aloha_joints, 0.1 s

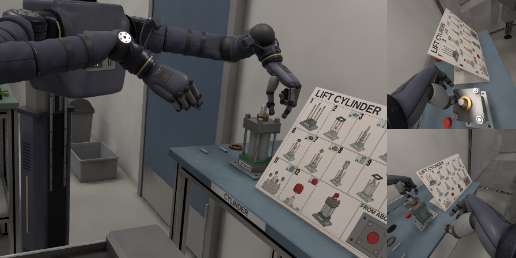R joints 76 55 -74 132 47 -58 110, 494 -64 205, 12 70 -71, 99 -17 0, 11, tips 15 28 124, 15 65 125, 6 43 74, -10 40 66, -21 39 60. L joints 83 42 -72 94 64 -72 48, 632 162 179, -1 -12 -99, -99 10 0, 11, tips 15 -28 125, 15 -65 126, 7 -43 74, -10 -40 66, -21 -40 59. Torso joints 681. Base. Camera 1055 -956 427, -51 82 -26, 84 54 9
[1.442, 0.740, -1.265, 1.648, 1.111, -1.259, 0.844, 0.12, 0.015, -0.028, 0.125, 0.015, -0.065, 0.126, 0.007, -0.043, 0.074, -0.010, -0.040, 0.066, -0.021, -0.040, 0.059, 1.329, 0.961, -1.293, 2.301, 0.816, -1.018, 1.916, 0.12, 0.015, 0.028, 0.124, 0.015, 0.065, 0.125, 0.006, 0.043, 0.074, -0.010, 0.040, 0.066, -0.021, 0.039, 0.060, 0.681, 0.000, 0.000, 0.000]

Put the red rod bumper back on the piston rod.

[1.458, 0.736, -1.256, 1.644, 1.124, -1.277, 0.838, 0.12, 0.015, -0.028, 0.125, 0.015, -0.064, 0.125, 0.007, -0.044, 0.073, -0.010, -0.040, 0.065, -0.021, -0.039, 0.060, 1.329, 0.961, -1.293, 2.301, 0.816, -1.018, 1.916, 0.12, 0.015, 0.028, 0.124, 0.015, 0.065, 0.125, 0.007, 0.043, 0.073, -0.010, 0.040, 0.066, -0.022, 0.039, 0.060, 0.681, 0.000, 0.000, 0.000]
